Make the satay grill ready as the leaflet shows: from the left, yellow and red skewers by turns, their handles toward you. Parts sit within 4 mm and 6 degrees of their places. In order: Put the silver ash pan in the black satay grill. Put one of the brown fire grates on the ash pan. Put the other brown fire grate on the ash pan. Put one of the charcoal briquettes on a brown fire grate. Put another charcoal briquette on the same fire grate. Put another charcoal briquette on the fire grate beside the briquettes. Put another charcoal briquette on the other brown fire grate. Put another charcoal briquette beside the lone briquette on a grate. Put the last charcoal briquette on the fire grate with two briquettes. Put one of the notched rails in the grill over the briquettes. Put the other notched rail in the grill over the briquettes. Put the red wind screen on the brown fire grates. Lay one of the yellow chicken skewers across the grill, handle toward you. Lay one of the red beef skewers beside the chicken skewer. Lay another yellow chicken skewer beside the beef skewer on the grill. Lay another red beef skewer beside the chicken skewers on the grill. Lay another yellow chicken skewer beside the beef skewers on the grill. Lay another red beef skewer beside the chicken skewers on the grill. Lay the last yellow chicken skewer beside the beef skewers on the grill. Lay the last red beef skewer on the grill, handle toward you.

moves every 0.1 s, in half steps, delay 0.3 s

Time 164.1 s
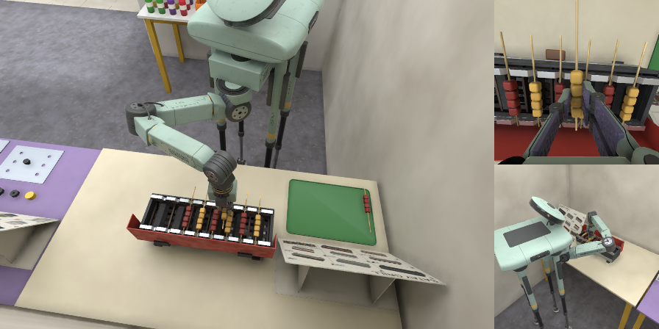C557 R476704342501600500600499492017e412658403

R380498495e483474568
R394498496500504503500e491470554
R416500498
R444510497500502500500
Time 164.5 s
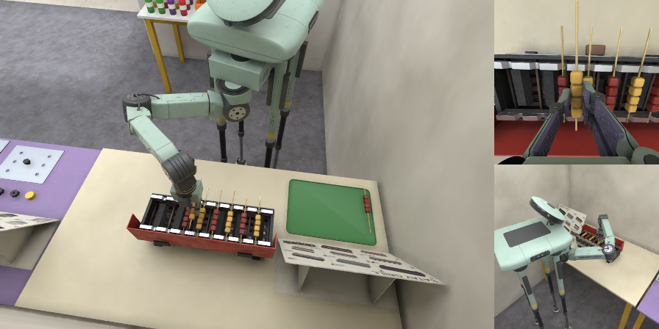C557 R453704341501600500599499488017e406661415

R468522498500502500500
R486522499
R497512500
hold
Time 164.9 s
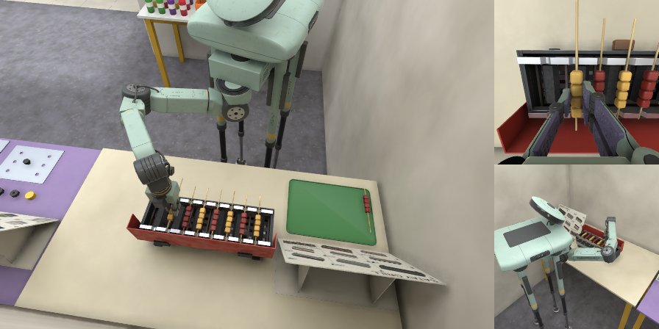C557 R437705341501600500599499486017e404658423

hold
hold
R502500494
R503500490
R502502491
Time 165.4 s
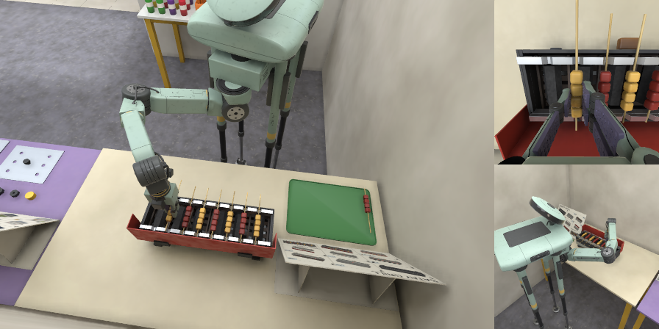C557 R436707341500600500599500486017e404660424

R501508498
R500518500
R500526500
R500528500
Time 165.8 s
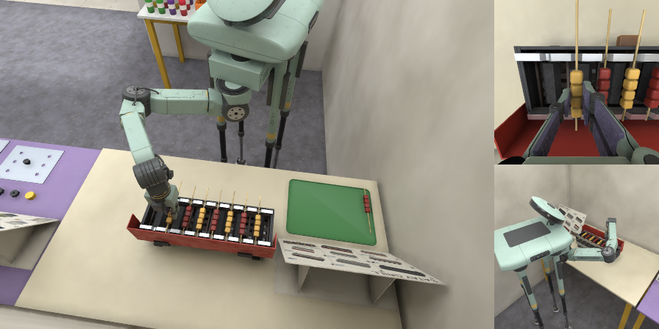C557 R437708339500600500599500486017e404660422

R500522500
R500512500
hold
hold
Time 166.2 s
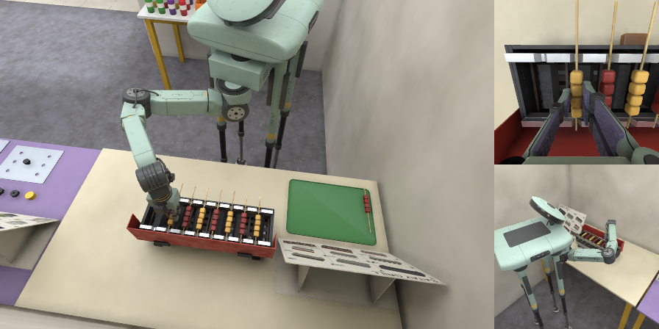C557 R437713339500600500599500486017e403662422

R500500500500500500515
R500500500500500500508
hold
hold
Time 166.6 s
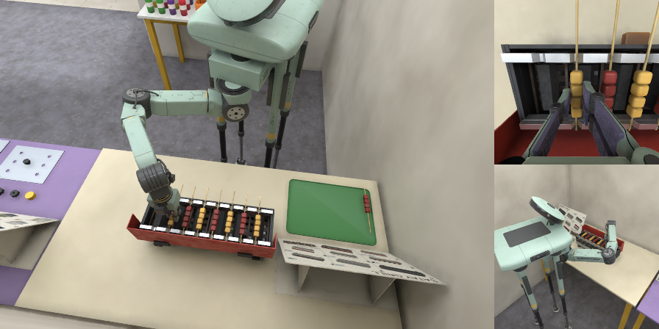C557 R437714339500600500599500486018e403663423

R500496500
R500478500
R504452501
R516424502
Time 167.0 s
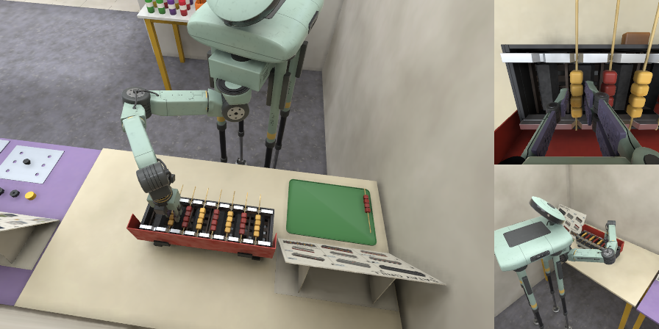C557 R437713339500600500599500486026e403663423

R534410506
R562426508
R588450510
R606484514
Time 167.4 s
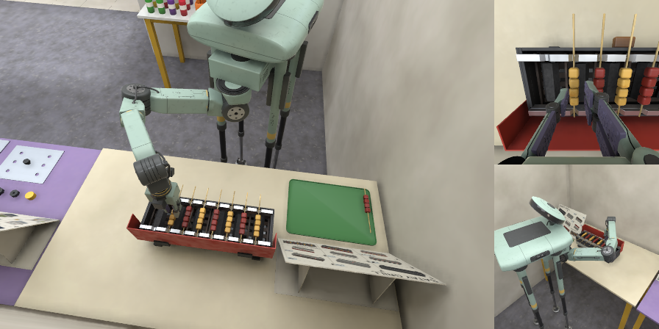C557 R439702340500600499599500486026e404658422

R615506515
R620522515e524484453
R625526515e532478446
R626528517
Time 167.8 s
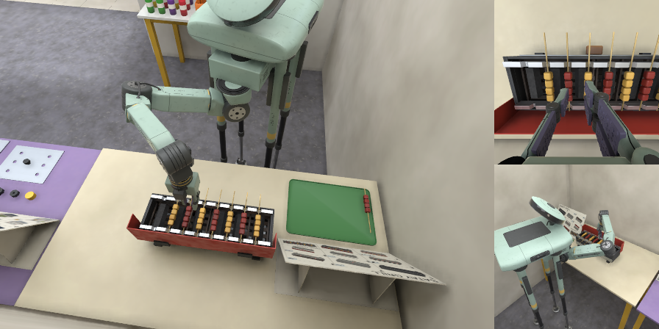C557 R461694342499600499599500486026e409650415

R628528518
R629530516e546520411
R629530516e554524408
R629530516
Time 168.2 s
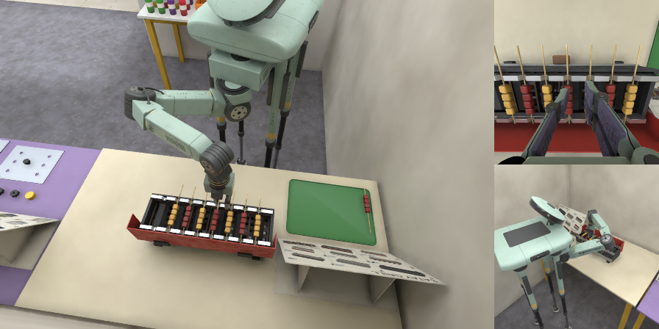C557 R487699346499600500599501486026e417646402

R627526515e576512412
R629528516e584526408
R626530517e590518420
R629528516
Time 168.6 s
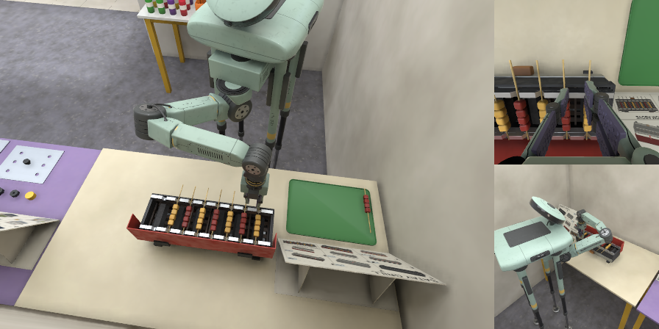C557 R514705349499600500599501486026e431649383

R631526518
R632528516
R629530516
R627528515
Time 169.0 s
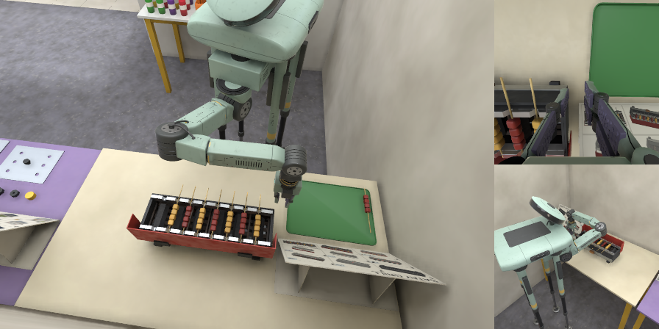C557 R541711353499600500599501486026e452651367

R627528515
R626528514
R630528515
R629528514
